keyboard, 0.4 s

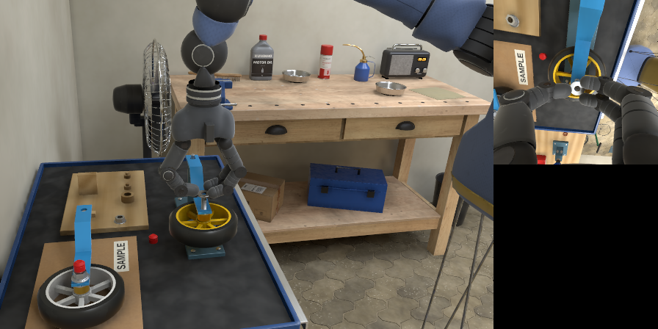R -60 419 815, 1 100 0, 95 -1 31, 12, tips 0 -18 158, 15 16 160, -15 17 160. Camera 531, 2 40 92, 100 -5 0

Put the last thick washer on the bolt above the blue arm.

> f11 x12
